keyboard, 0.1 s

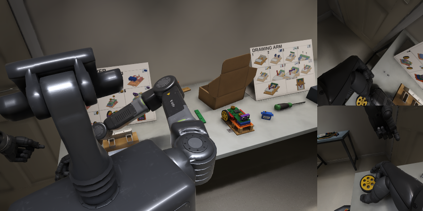R -363 654 452, -8 73 -68, -99 0 11, 52, tips 16 1 124, 15 92 126, 6 44 75, -10 40 66, -21 39 59. L -471 550 536, 68 60 41, 72 -64 -26, 0, tips 21 -44 80, 17 -48 125, 6 -43 74, -10 -40 66, -22 -39 60. Base. Camera 667, -2 57 82, 100 4 0

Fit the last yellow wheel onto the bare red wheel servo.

R> x8
